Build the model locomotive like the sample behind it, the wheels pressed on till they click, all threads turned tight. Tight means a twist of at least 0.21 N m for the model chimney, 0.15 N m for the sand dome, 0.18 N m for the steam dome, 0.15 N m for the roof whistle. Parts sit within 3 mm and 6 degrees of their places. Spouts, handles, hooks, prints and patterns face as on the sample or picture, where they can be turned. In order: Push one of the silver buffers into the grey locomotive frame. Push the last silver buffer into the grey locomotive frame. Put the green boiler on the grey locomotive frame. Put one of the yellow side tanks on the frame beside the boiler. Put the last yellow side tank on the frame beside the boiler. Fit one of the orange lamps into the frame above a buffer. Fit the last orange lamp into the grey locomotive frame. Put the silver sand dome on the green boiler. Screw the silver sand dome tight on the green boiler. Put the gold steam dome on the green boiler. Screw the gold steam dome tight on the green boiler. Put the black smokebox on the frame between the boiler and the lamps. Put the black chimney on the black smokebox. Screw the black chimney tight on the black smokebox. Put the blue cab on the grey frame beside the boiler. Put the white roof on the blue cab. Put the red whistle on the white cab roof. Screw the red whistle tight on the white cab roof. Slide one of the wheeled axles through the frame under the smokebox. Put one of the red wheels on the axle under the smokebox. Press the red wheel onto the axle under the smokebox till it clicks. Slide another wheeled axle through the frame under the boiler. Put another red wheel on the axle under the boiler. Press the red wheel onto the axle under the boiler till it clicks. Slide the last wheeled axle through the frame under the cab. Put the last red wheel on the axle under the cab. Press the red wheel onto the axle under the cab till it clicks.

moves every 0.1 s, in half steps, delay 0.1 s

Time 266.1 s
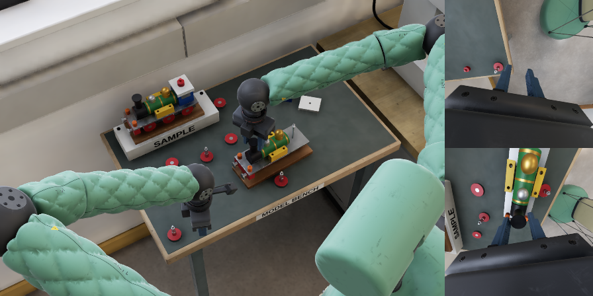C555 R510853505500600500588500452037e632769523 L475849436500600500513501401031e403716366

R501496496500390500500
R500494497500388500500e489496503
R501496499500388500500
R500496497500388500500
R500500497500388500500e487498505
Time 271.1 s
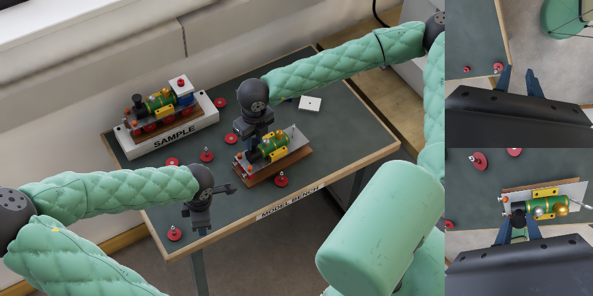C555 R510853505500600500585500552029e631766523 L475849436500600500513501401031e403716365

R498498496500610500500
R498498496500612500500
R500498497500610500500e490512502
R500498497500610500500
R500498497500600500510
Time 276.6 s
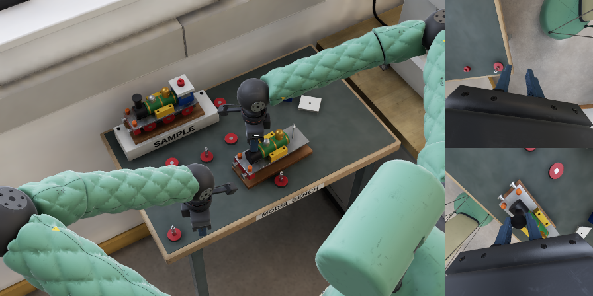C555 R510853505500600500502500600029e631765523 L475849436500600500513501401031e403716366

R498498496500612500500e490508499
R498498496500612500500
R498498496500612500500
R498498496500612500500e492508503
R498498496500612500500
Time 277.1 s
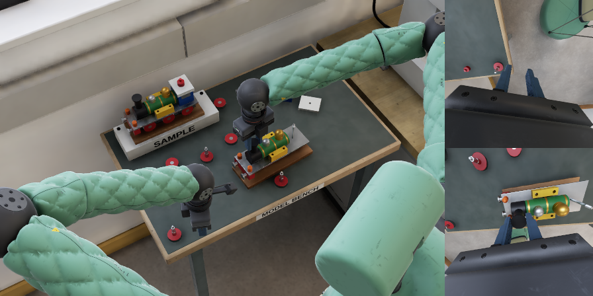C555 R510853505500600500585500553029e631767523 L475849436500600500513501401031e403716365

R498498496500612500500
R498498496500612500500e492508503
R500498497500610500500
R500498497500610500500
R500498497500600500510e493510502
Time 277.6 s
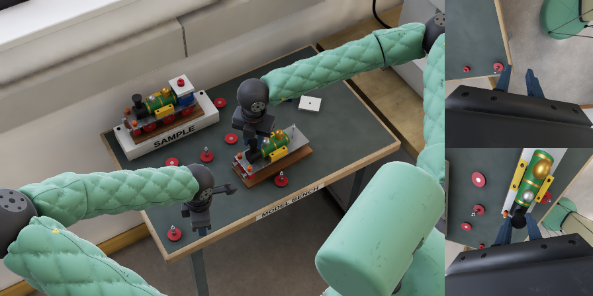C555 R510853505500600500591500458029e631768523 L475849436500600500513501401031e403717365

R500498497500554500508
R498498496500492500500
R501498496500438500500
R501496496500406500500e489496503
R503496497500392500500
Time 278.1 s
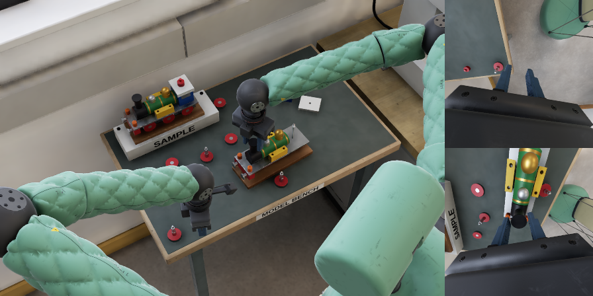C555 R510853505500600500588500452037e631769523 L475849436500600500513501401031e403716365

R500496497500390500500
R500496497500390500500e486498503
R500498497500390500500
R500496497500390500500
R500498497500390500500e487500505
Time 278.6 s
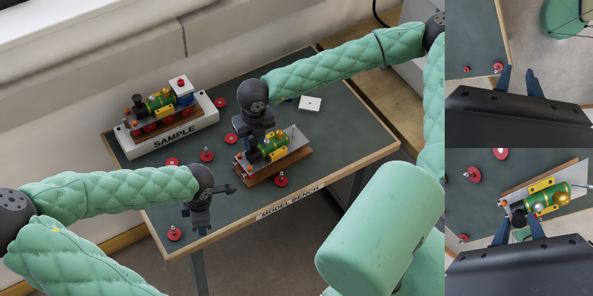C555 R510853505500600500588500547037e631767523 L475849436500600501513501401031e403716365

R500496497500390500500
R500496497500388500500e487492502
R500498497500388500500
R500496497500390500500
R500496497500390500500e489496503 Le499510504
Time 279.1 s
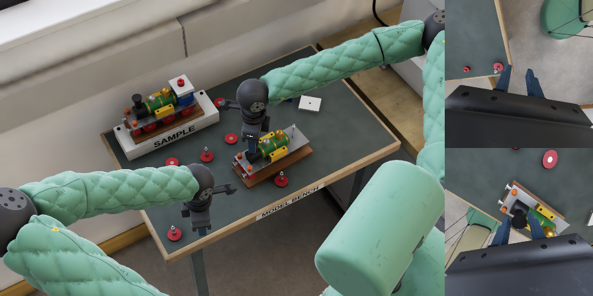C555 R510853505501600500508500600037e630765523 L475849436500600500513501401031e403716366

R500496497500390500500
R498496496500388500500
R498498496499390501500e487500502
R500498497499390501500
R500496497500388500500e489494503
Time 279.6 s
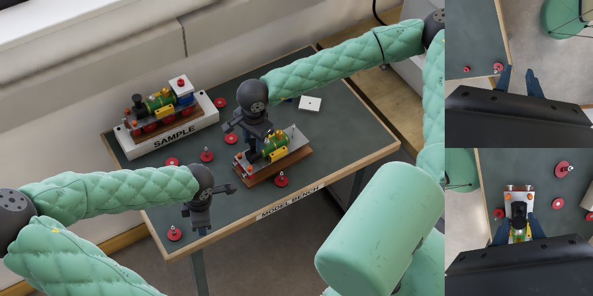C555 R510854505500600500421500562037e630764523 L475849436500600500513501401031e404716365

R501494496500388500500
R500498497500390500500
R500500497500390500500e489500503
R500496497500390500500 Le494516500
R500494497500388500500e484496502
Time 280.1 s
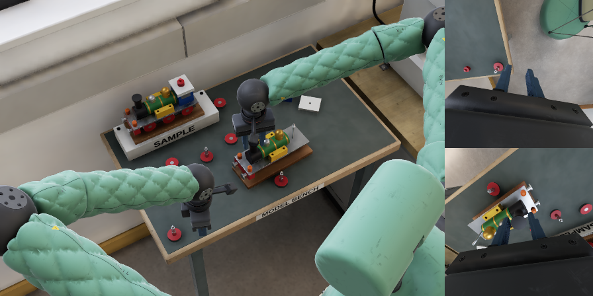C555 R510853505500600500405500468037e630763523 L475848436500600500513501401031e404716366

R501498496500390500500
R498492496500390500500e489494503
R500496497500396500500e483494503
R500498497500434500500
R500500497500474500500
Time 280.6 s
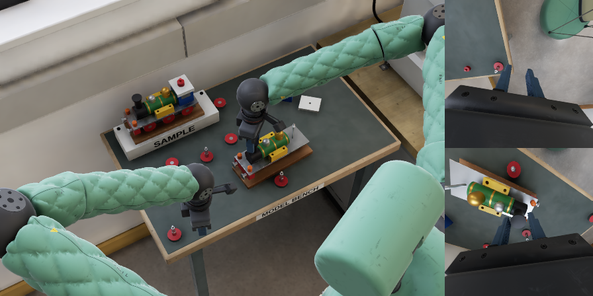C555 R510853505500600500471500404037e630761523 L475849436500600501513501401031e403716365

hold
R500496497
R501496496501502499482
R501496496501514499500
R500496497500534500500
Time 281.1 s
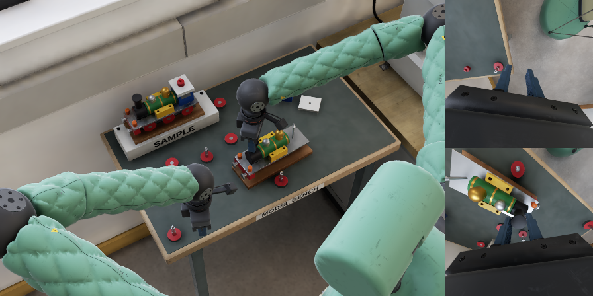C555 R510853505501600500474500403029e629761523 L475849436500600500513501401031e403717365

R498496496500566500500
R498496496500594500500e492506503
R498496496501606501500
R498498496501610499500
R500498494500612500500e490510502
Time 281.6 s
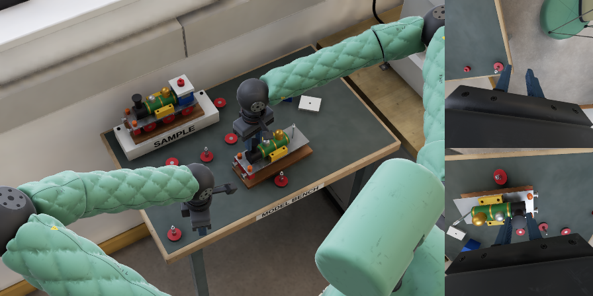C555 R510853505500600500417500445029e630762523 L475849436500600500513501401031e403716366

R500498494500610500500
R500498494501610499500
R500498494501612499500e492508503
R500498494500610500500
R498498496500612500500e492506503
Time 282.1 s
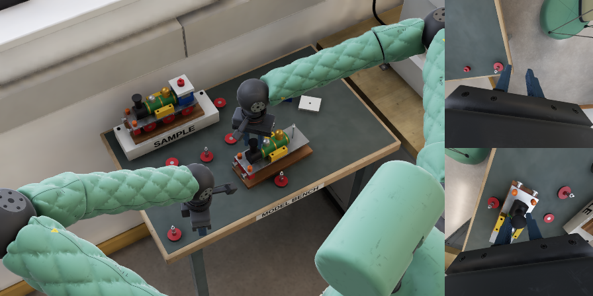C555 R510853505500600500408500539029e630764523 L475849436500600500513501401031e403717365

R498498496500612500500
R498498496500610500500e489508503 Le500508508
R498498496500610500500
R498498496500612500500e490510502
R498498496500612500500
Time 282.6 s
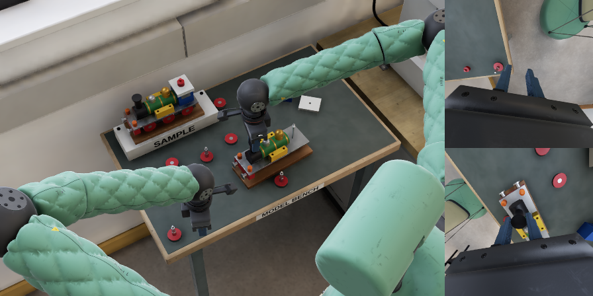C555 R510853505500600500483500599029e630765523 L475849436500600500513501401031e403716365

R498498496500610500500e487508502
R498498496500610500500
R498498496500610500500
R498498496500612500500e489510503
R498498496501612499500
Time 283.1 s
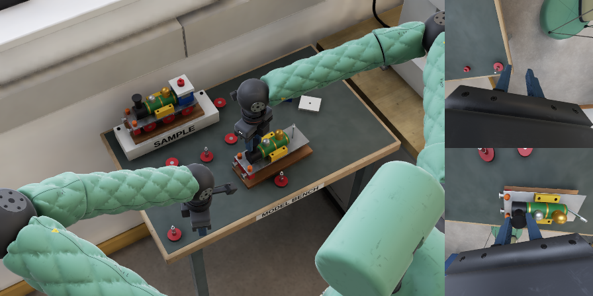C555 R510853505500600500573500568029e631767523 L475849436500600500513501401031e403717365

R498498496501610499500
R498498496501610499500e489508503
R500498497501614499500
R500498497501610499500
R500498497500610500500e490510502
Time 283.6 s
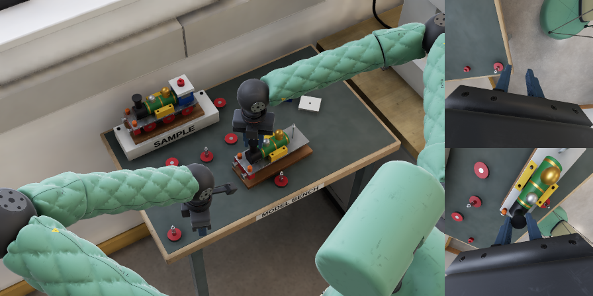C555 R510853505500600500597500475029e631768523 L475849436500600501513501401031e403717365

R500498497500600500510
R498498496500552500508
R498496496500494500500
R500496497500438500500
R503496497500406500500e487498502
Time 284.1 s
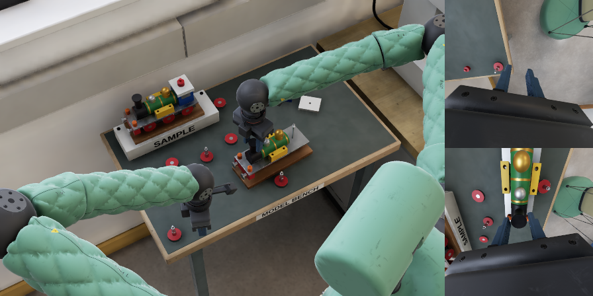C555 R510853505500600500578500438037e631769523 L475849436500600500513501401031e403717365

R503498497500392500500
R500496497500390500500e486494503
R500496497500390500500
R500496497500390500500e487494505
R500498497500388500500
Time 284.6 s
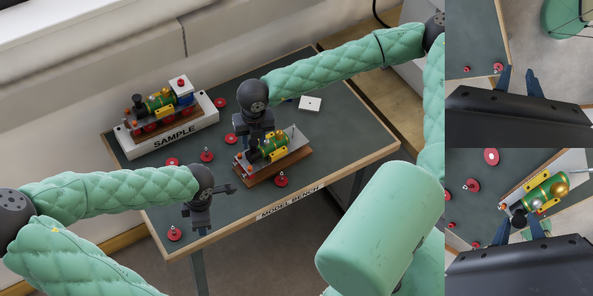C555 R510853505500600500596500528037e631767523 L475849436500600501513501401031e403716365

R500496497500388500500
R500496497500390500500e489500503
R501498496500392500500
R500496497500388500500e486492500
R500498497500388500500
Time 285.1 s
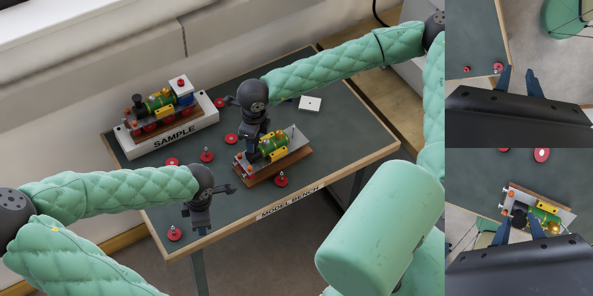C555 R510854505500600500529500596037e631766523 L475849436500600501513501401031e403716366

R499494499500388500500
R501496496500390500500e484498502
R501498496500390500500
R500498497500392500500
R500496497500392500500e484500502
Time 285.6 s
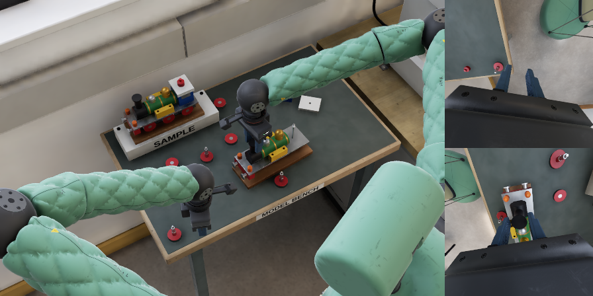C555 R510854505500600500435500576037e630764523 L475849436500600500513501401031e403717365

R500496497500388500500
R498496496500388500500e486494503
R498496496500390500500
R500498497500390500500
R501500496499388499500e489498503
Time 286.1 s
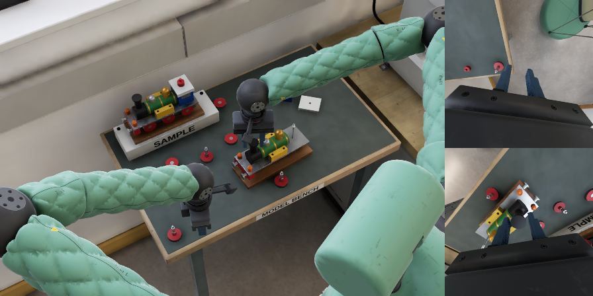C555 R510853505500600500401500488037e630763523 L475848436500600501513501401031e403716365

R500494497500388500500
R500494497500388500500
R500498497500390500500e489498503
R500496497500398500500
R500496497500432500500
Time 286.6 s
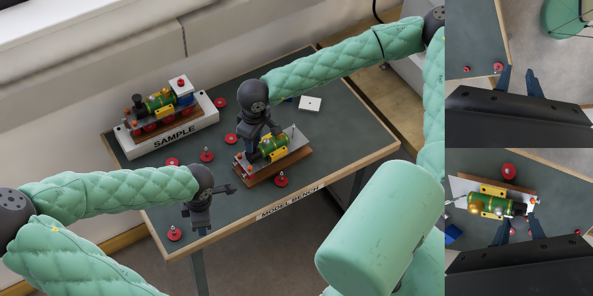C555 R510853505500600500456500410037e630762523 L475848436500600501513501401031e403716366

hold
R500496497500496500500
hold
hold
R500498497501516499482
R500498497501536499500
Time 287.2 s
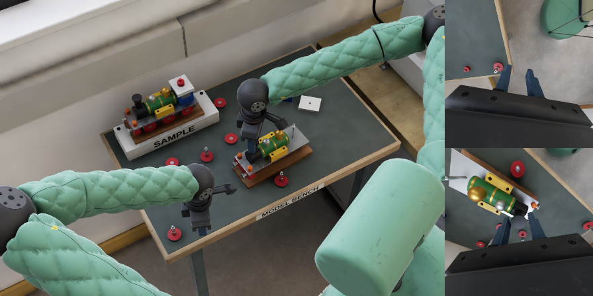C555 R510853505500600500475500403037e630761523 L475849436500600500513501401031e403716366

R498498496500568500500
R498496496501594501500e487508502
R498496496501608501500
R498496496500610500500
R498496496500612500500e492506503
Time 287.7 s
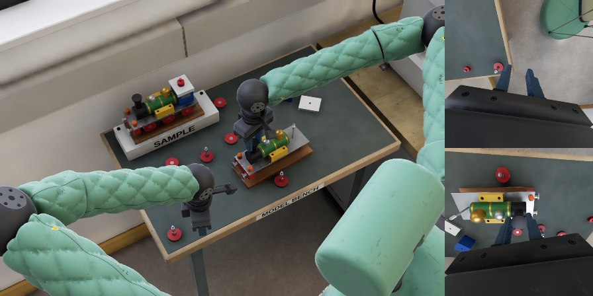C555 R510854505500600500423500437029e630763523 L475849436500600500513501401031e403716366

R498496496500610500500
R498496496500610500500
R498496496500610500500e492512503
R498496496500612500500
R498496496500610500500e492508503
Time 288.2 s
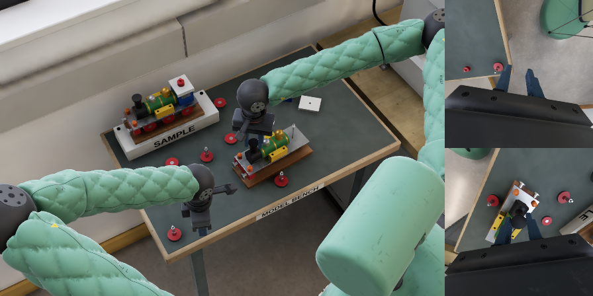C555 R510854505500600500405500531029e630764523 L475849436500600500513500401031e403716366

R498496496501610499500
R498496496501610499500
R498496496500612500500e492506503
R498496496501608501500
R498496496501608501500
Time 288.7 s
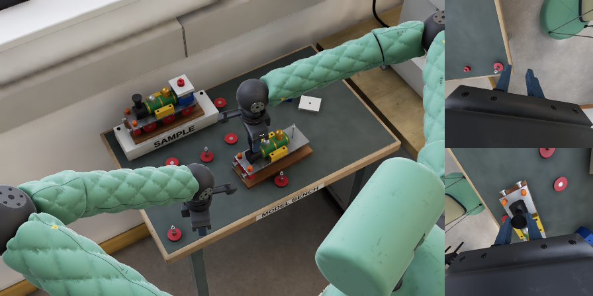C555 R510854505501600500474500597029e630766523 L475849436500600501513501401031e403716366

R498496496501612501500e493510502
R498496496501612501500
R498496496501610499500
R498496496501612499500e492508503
R498496496501612499500
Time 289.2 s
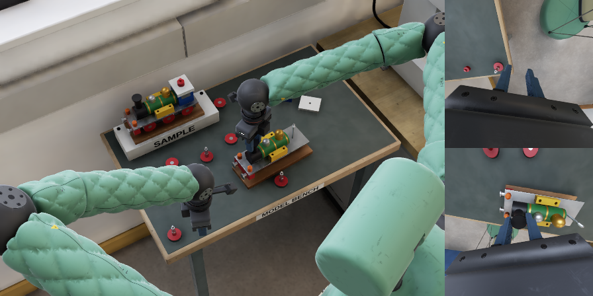C555 R510854505500600499566500575029e631768523 L475849436500600500513501401031e403716366

R498496496501608499500
R500496497501612499500e490512502
R500496497501610499500
R500496497501610499500e487508502
R498496496501610499500
